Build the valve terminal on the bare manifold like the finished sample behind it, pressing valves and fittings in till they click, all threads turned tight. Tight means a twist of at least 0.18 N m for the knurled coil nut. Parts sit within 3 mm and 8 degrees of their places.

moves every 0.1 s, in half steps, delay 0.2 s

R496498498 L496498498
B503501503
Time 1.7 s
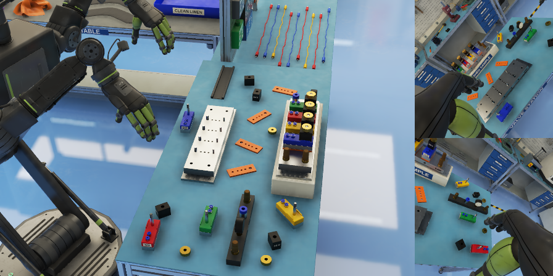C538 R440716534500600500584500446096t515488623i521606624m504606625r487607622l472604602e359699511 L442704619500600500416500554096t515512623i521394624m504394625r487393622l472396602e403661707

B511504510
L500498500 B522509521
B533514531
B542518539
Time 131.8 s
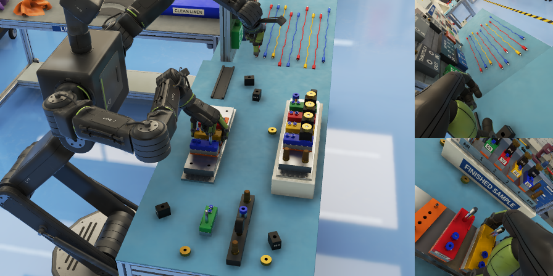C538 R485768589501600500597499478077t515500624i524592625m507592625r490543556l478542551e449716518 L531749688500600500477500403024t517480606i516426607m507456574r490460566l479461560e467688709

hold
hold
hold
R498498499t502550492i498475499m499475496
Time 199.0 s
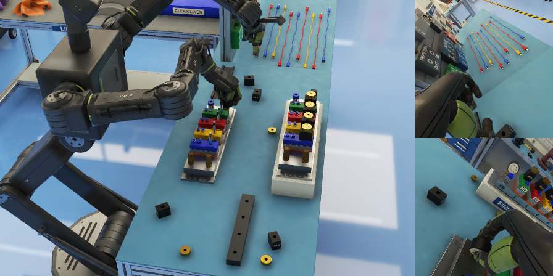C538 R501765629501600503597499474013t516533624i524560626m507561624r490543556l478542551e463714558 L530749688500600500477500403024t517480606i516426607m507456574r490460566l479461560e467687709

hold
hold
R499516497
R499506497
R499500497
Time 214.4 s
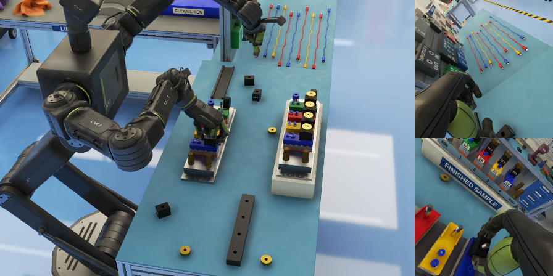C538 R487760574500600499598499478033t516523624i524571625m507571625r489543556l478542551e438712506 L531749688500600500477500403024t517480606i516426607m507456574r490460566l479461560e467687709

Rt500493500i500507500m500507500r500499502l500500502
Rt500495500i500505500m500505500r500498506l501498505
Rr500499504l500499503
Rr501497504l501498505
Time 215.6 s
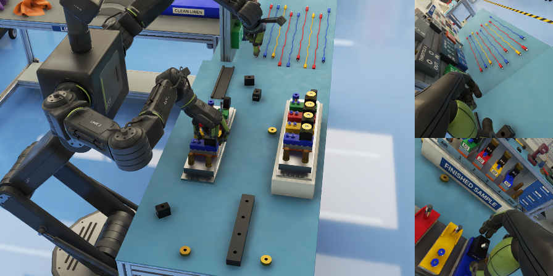C538 R486756574501600499598499478052t515513624i524580625m507580625r491539565l479539559e438711506 L531749688500600500477500403024t517480606i516426607m507456574r490460566l479461560e467687709

R472486457500486500500
R457496430500478500500
R446508411502472501500
R441516404502470501500
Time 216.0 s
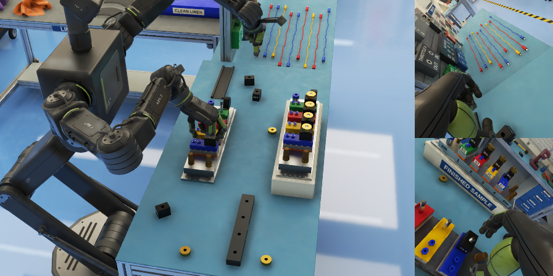C538 R481753565500600499599500488052t515513624i524580625m507581625r490540566l479539559e427712497 L531749688500600500477500403024t517480606i516426607m507456574r490460566l479461560e467687709

R441524404500470500500
R441526406500468500500
R441530406500468500500
R441532406498470499500
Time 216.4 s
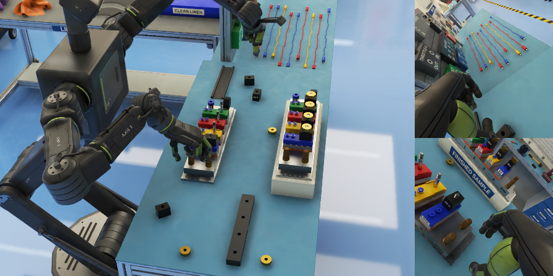C538 R468759545500600500599500512052t515513624i524580625m507581625r490540566l479539559e394720485 L531749687500600500477500403024t517480606i516426607m507456574r490460566l479461560e467687709

R446530411498472499500
R450530415500472500500
R459526430500476500500e427508517
R468518448498482499500e454508513
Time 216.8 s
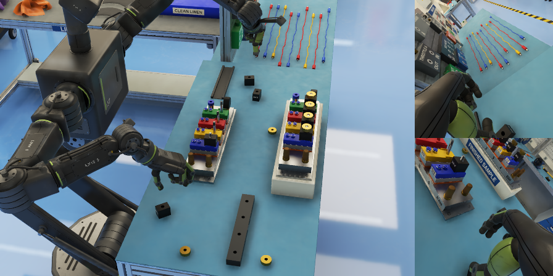C538 R457766525500600501594500533052t515513624i524580625m507581625r490540566l479539559e365723486 L531749688500600500477500403024t517480606i516426607m507456574r490460566l479461560e467687709

R482510473497490501500e477504506
R493502492e495500502
hold
hold
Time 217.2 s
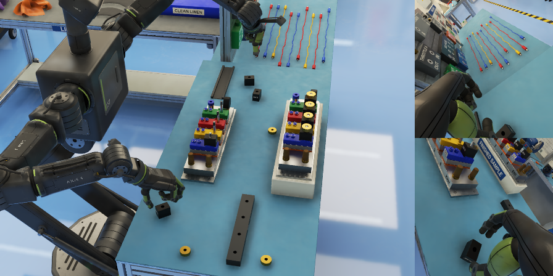C538 R452769518500600500591500541052t515513624i524580625m507581625r490540566l479539559e358724488 L531749687500600500477500403024t517480606i516426607m507456574r490460566l479461560e467688709

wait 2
R500512504
R502526505t500506500i500494500m500494500
R500532504t500512500i500488500m500488500
R498528504t500512500i500488500m500488500
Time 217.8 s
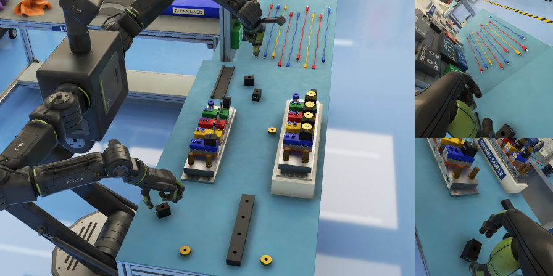C538 R452771518500600500591500541052t515513624i524580625m507581625r490540566l479539559e359724488 L531749687500600500477500403024t517480606i516426607m507456574r490460566l479461560e467688709

R499516502t500510500i500489500m500489500
R499504502t500498500i500499500m499500500
Rt500505499i499498499m500498499r500500499
Rt501513497i499496498m500496498r500500497l500500497
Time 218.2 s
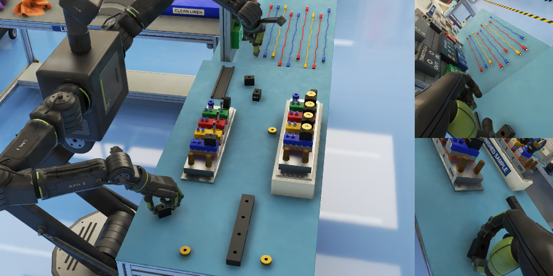C538 R453776519500600500591500541032t515521625i524569626m507569626r490540566l479539559e359724488 L531749687500600500477500403024t517480606i516426607m507456574r490460566l479461560e467688709

Rt502518496i499493498m500493497l501500497
Rr500500497
Ri499491498m499492497r500500497l501501498
Rm499492498l501501498
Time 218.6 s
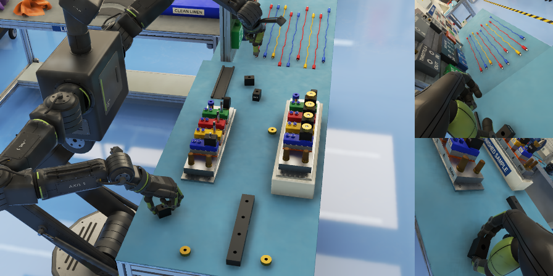C538 R452776519499600500591500541031t515523624i523569625m507569625r490540563l479539557e359724488 L531749687500600500477500403024t517480606i516426607m507456574r490460566l479461560e467688709

Rt501516496r500500497l500500498
Rr500501497l500500498
hold
Rr500501497l500501498
R502498501
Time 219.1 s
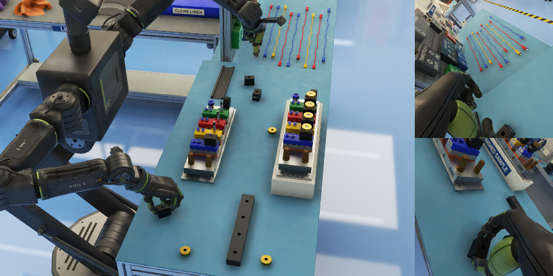C538 R452776519499600500591501541031t515523624i523569625m506569625r490540559l479540554e359724488 L531749687500600500477500403024t517480606i516426607m507456574r490460566l479461560e467688709

hold
R499498502r500501499l500501498
hold
R499494502
R499486502r500501499
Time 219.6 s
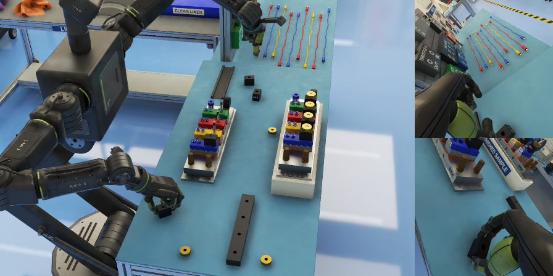C538 R453776519500600500591500541031t515523624i523569625m506569625r490541557l478541551e359724488 L531749687500600500477500403024t517480606i516426607m507456574r490460566l479461560e467688709

R505474512501502498500
R514462529501508498500
R527452554500514500500
R537444574499520502500
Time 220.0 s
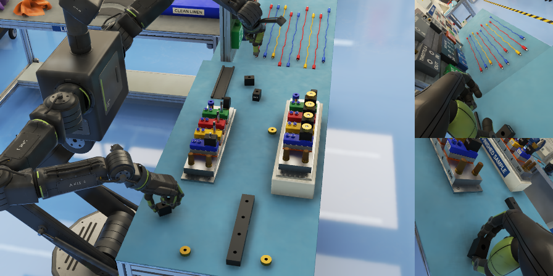C538 R454772520500600500592500539031t515523624i523569625m506569625r490542556l478542551e361724488 L531749687500600500477500403024t517480606i516426607m507456574r490460566l479461560e467688709

R545442585500522500500e603488482
R547442590500524500500e621476491
R547444590500524500500e632468499
R547446590500524500500e640462514
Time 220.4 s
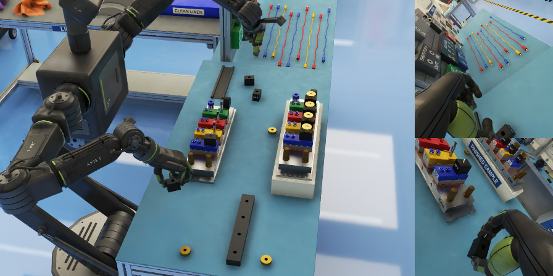C538 R462761536500600500597500525031t515523624i523569625m506569625r490542556l478542551e383721484 L531749687500600500477500403024t517480606i516426607m507456574r490460566l479461560e467687709

R548448593502526501500t500516496r499501500e645454532
R548448593501526498500e641446549
R548454593501526498500e632448563
R550460594500526500500e626448580
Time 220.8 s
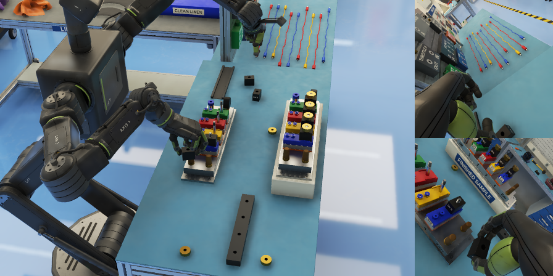C538 R474749556500600500600500507031t515523624i523569625m506569625r490543556l478542551e413711491 L531749688500600500477500403024t517480606i516426607m507456574r490460566l479461560e467687709

R549468595502524501500e612454589
R547478595502524501500e596458594
R540494578500522500500
R526512555501516498500
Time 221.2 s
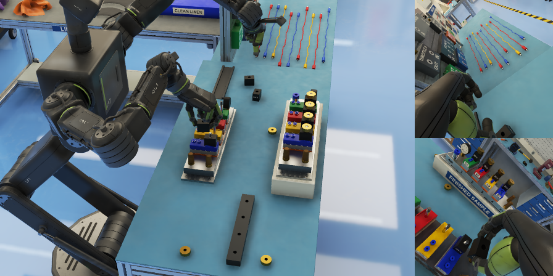C538 R485741576500600500599500487031t514523624i523569625m506569625r489543556l478542551e438701510 L531749688500600500477500403024t517480606i516426607m507456574r490460566l479461560e467687709

R515522532501508498500
R507526512501504498500
R501520503
hold
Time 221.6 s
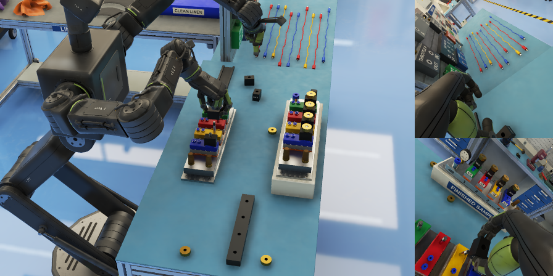C538 R491744587500600499597500477031t514523624i523569625m506569625r489543556l478542551e446701519 L531749688500600500477500403024t517480606i516426607m507456574r490460566l479461560e467687709

hold
hold
hold
hold
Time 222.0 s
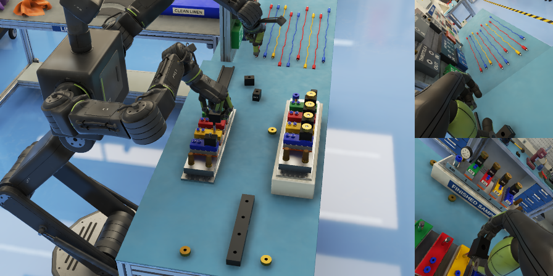C538 R491747587501600500597499477031t514523624i523569625m506569625r489543556l478542551e446702519 L531749688500600500477500403024t517480606i516426607m507456574r490460566l479461560e467687709

R496498496
hold
R497496496
hold
hold
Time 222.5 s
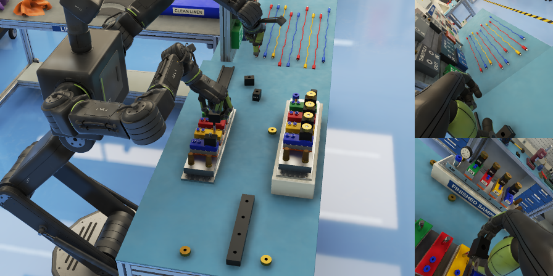C538 R491747587501600500597499477031t514523624i523569625m506569625r489543556l478542551e446702519 L531749688500600500477500403024t517480606i516426607m507456574r490460566l479461560e467687709

hold
R495500502497502501500
R491502505496502500500
R491504505498502499500
R495508502
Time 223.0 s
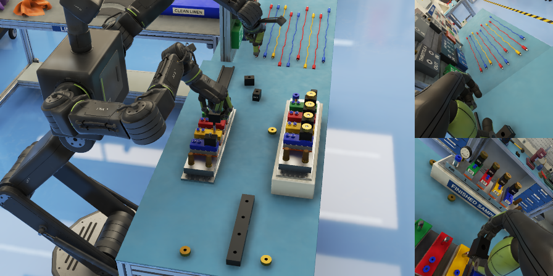C538 R491747587500600499597499476031t514523624i523569625m506569625r489543556l478542551e447701520 L531749688500600500477500403024t517480606i516426607m507456574r490460566l479461560e467687709

R498510499
R498510499
R496510498
R496508498
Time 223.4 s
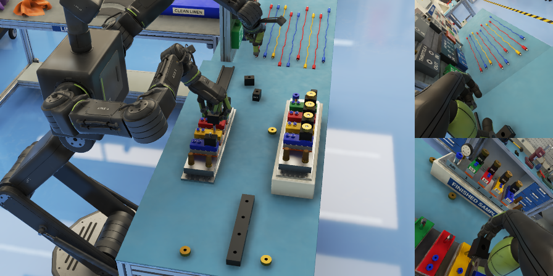C538 R490749588501600498597499475031t514523624i523569625m506569625r489543556l478542551e447702520 L531749688500600500477500403024t517480606i516426607m507456574r490460566l479461560e467687709

R498508499
R498510499
R496510498
R496508498
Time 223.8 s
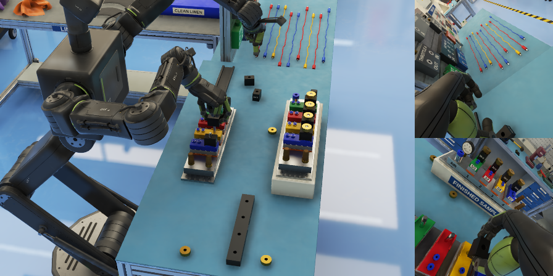C538 R490751588501600498597499475031t514523624i523569625m506569625r489543556l478542551e448704520 L531749688500600500477500403024t517480606i516426607m507456574r490460566l479461560e467687709

R498508499
R498510499
R498510499
R496508498
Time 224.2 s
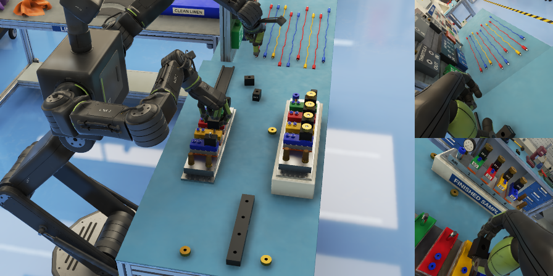C538 R490754588501600498597499475031t514523624i523569625m506569625r489543556l478542551e448705520 L531749688500600500477500403024t517480606i516426607m507456574r490460566l479461560e467687709

R496508498
R499508497
R498510499
R498510499
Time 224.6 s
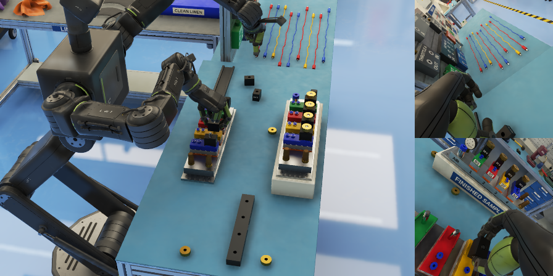C538 R490756588501600498597499475031t514523624i523569625m506569625r489543556l478542551e448707520 L531749688500600500477500403024t517480606i516426607m507456574r490460566l479461560e467687709

R496508498
R496508498
R498510499e500500500
R498508499
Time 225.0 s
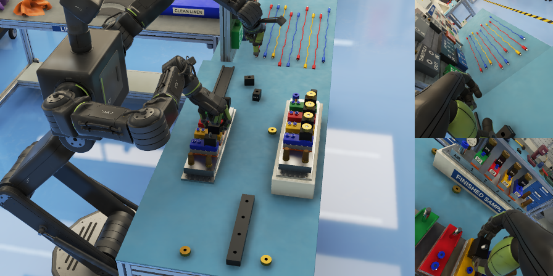C538 R490759588501600498597499475031t514523624i523569625m506569625r489543556l478542551e449708520 L531749688500600500477500403024t517480606i516426607m507456574r490460566l479461560e467687709

hold
R498498499
hold
hold
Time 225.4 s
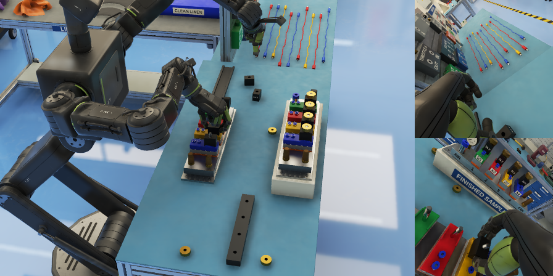C538 R490759588501600498597499475031t514523624i523568625m506569625r489543556l478542551e449707520 L531749688500600500477500403024t517480606i516426607m507456574r490460566l479461560e467688709

hold
Rt503517496m501492497
hold
Rt501509498i500496499m500495498 L493506496500498500500
Rt500501500i500499500m499500500 L487522491500492500500
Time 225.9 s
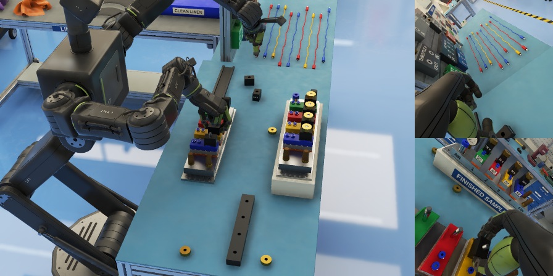C538 R490759588501600498597499475031t515523624i523568625m507569625r489543556l478542551e449707520 L531749688500600500477500403024t517480606i516426607m507456574r490460566l479461560e467688709

Rt499498500i500502500m499502500 L478542485500484500500
Rt499496500i500504500m499504500 L469560476498478499500
Rt500494500i500507500m500508500r500499502l500499501 L468564475499476497500
Rt500494500i500507500r501497503l500499503 L472552480500480500500e518516482
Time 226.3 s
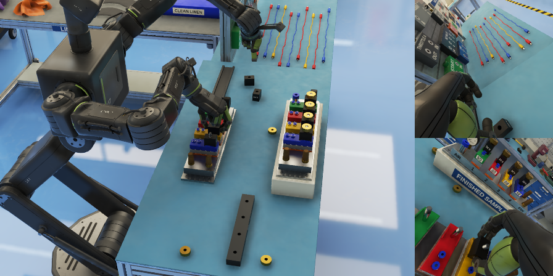C538 R490759588501600498597499475036t514520624i524571625m506571625r489543556l478542551e449707520 L527758685500600500488500401024t517480606i516426607m507456574r490460566l479461560e470691708

R497488496t501500500i500501500m500501500r500498506l501498506 L480534486500486500500e512508484
R497464496m500498500r500500505l501499504
R497452492i500498500r500500504 L495500497
R500456482l500500502
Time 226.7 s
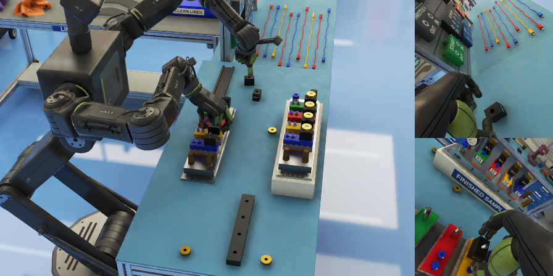C538 R490757588501600498597499475043t514517624i524575625m506576625r490541561l478540555e448706520 L523767682500600500499500400024t517480606i516426607m507456574r490460566l479461560e472693705

R506466456r500500502
R512468421r500500502
R514472395r500500502l500500502
R516480383e427512426
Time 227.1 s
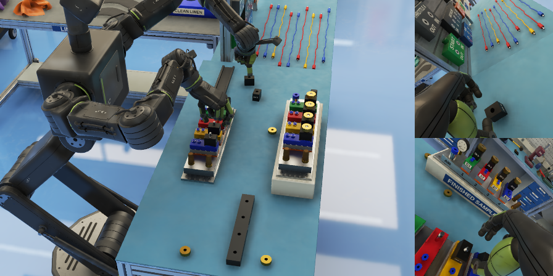C538 R492748578501600498597499475041t515519624i524574625m506575625r490541564l478540557e442704512 L523767682500600500499500400024t517480606i516426607m507456574r490460566l479461560e472693705

R516488381500498500500r500500501e425518431
R516492381l501500501e426522441
R516496381r500499501e432522453
R517498379e435524459
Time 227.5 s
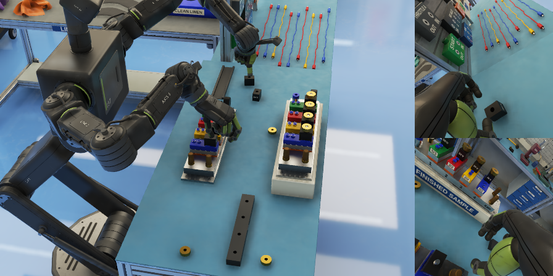C538 R496746552500600499597500476041t515519624i524574625m506575625r490541565l478540559e426708498 L523767682500600500499500400024t517480606i516426607m507456574r490460566l479461560e472693705

R517498379l500499500e441524466
R516500381501500498500e450520475
R516502381e458516481
R518502382e469514487
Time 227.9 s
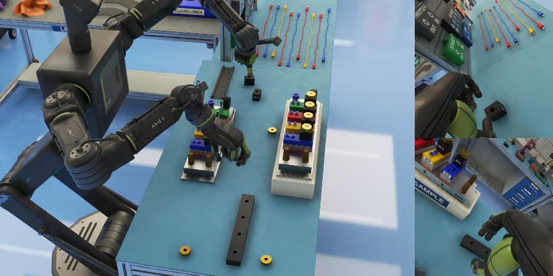C538 R500746526500600499597500476041t515519624i524574625m506575625r490540566l479539559e413713490 L523767682500600500499500400024t517480606i516426607m507456574r490460566l479461560e472693705

R518504382e478512491
R516504381498498499500e485508495
R515506385
R516504392
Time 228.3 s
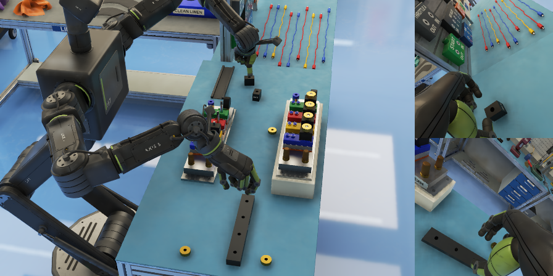C538 R504747499500600500597500477041t515519624i524574625m506575625r490540566l478539559e407715488 L523767682500600500499500400024t517480606i516426607m507456574r490460566l479461560e472693705

R514506404
R510504425
R506502452
R503498479
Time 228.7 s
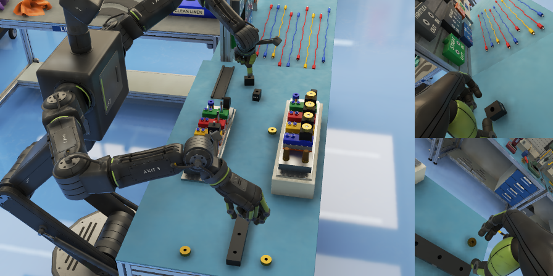C538 R507749478500600500597500477041t515519624i524574625m506575625r490540566l478539559e409717488 L523766681500600500499500400024t517480606i516426607m507456574r490460566l479461560e472693705

R499496497
R498496504500500500500
hold
hold
hold
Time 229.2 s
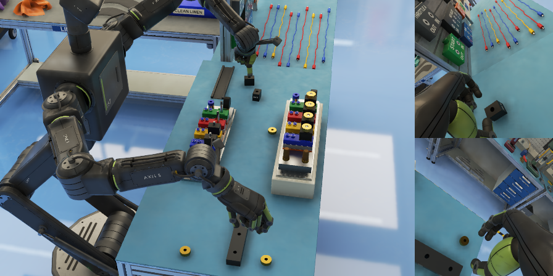C538 R507749475500600500597500478041t515519624i524574625m506575625r490540566l478539559e410717489 L523766681500600500499500400024t517480606i516426607m507456574r490460566l479461560e472693705

hold
R497498505
R499496506
R498496504
hold
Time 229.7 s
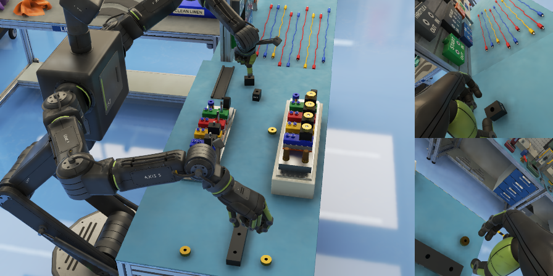C538 R507749476500600500597500477041t515519624i524574625m506575625r490540566l478539559e410717489 L523767681500600500499500400024t517480606i516426607m507456574r490460566l479461560e472693705

hold
Lt500501501i500499502
Lt500504507i500494509m499500508
Lt501512515i502483516m498494528
Lt502523516i503474515m498469546
Lt500526510i505476507m500445542
Lt500520503i506487501m501445524
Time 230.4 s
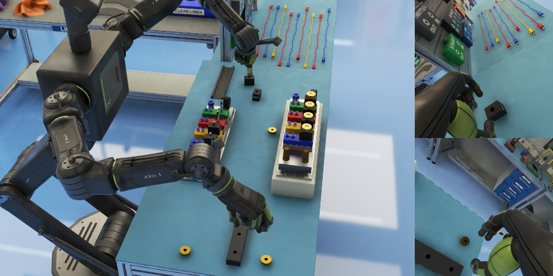C538 R507749476500600500597500477041t515519624i524574625m506575625r490540566l478539559e410717489 L523767681500600500499500400038t517488617i517414621m506455592r490460566l479461560e472693705

Lt497510500i505495499m503466505
Lt498504499m501485499
hold
Lm500497500
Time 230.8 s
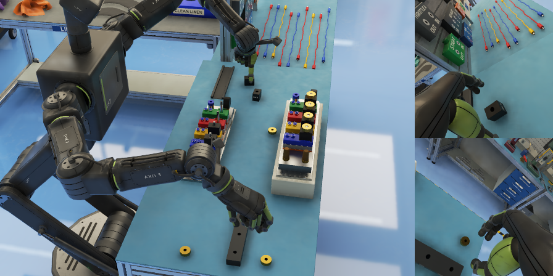C538 R507749476500600500597500477041t515519624i524574625m506575625r490540566l478539559e410717489 L523767681500600500499500400096t516512623i523394624m506398626r490460566l479461560e472693705

L498504504500498500500t499488501i500512501m500511500
L497520510500496500500t499484502i500515501m500513500
L496532512500494500500i500514500m500512500e507526508
L497536510i500511500m500512500e510532507
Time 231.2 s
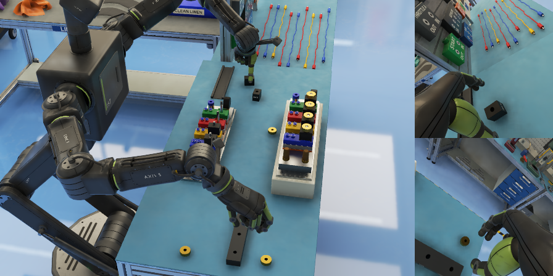C538 R507749476500600500597500477041t515519624i524574625m506575625r490540566l478539559e410717489 L523768682500600500500500400092t515508623i524401626m506400625r490460566l479461560e473694705

L497532505t500497498i500512500m500512500e508528506
L497516501498500499500t500493499i500513500m500512500
Lt500490500i500512500m500512500
Lt500489500i500512500m500512500
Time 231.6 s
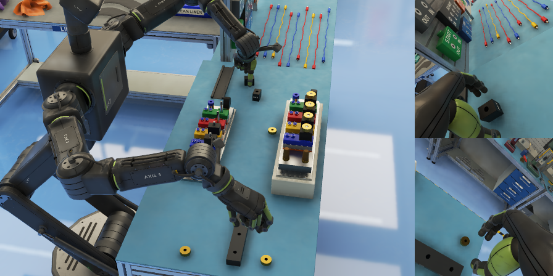C538 R507749476500600500597500477041t515519624i524574625m506575625r490540566l478539559e410717489 L523775683500600500503500400064t515495625i524417625m506416625r490460566l479461560e474699707

L499498502t500489500i500512500m500512500e504512502
Lt500490500i500512500m500512500
Lt500490500i500512500m500512500
Lt500489500i500505500m500507500
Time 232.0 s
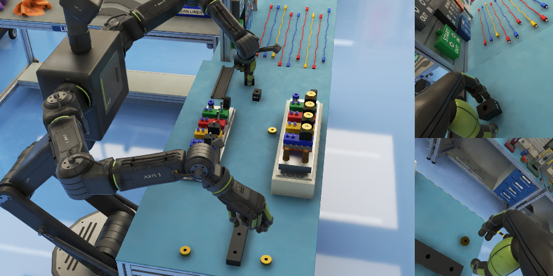C538 R507749476500600500597500477041t515519624i524574625m506575625r490540566l478539559e410717489 L523775683500600500503500400036t515482625i524432625m506430625r490460566l479461560e474701708

Lt500488500i500505500m500505500
Lt501498499m500501499
Lt501494498i499507498m500505498r500500499l500500498
Lt502488496i498510497m500509496r500500497
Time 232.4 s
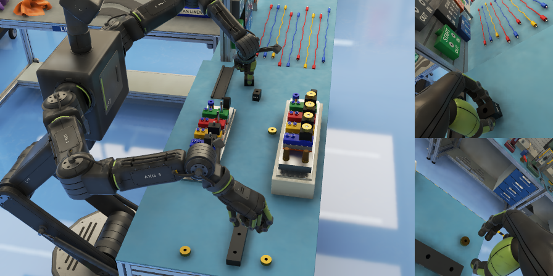C538 R507749476500600500597500477041t515519624i524574625m506575625r490540566l478539559e410717489 L523775683500600500503500400021t515474625i524439626m506437626r490460566l479461560e474701708

Lt502483495i498509496l501500497
Lt502481495i498510497m500509497r500500497
Lr500500497l501499497
hold
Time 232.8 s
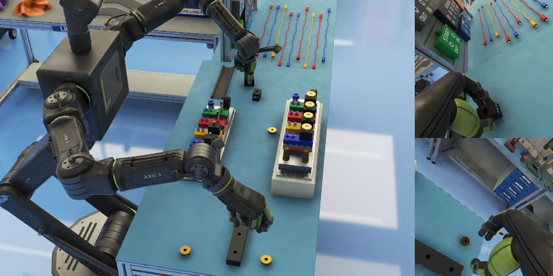C538 R507749476500600500597500477041t515519624i524574625m506575625r490540566l478539559e410717489 L523775683500600500503500400019t515474624i524441625m507440625r490460563l479461557e474701708

Lr500500497l500500498
Lr500500497l500500498
hold
Lr500499497l500499498
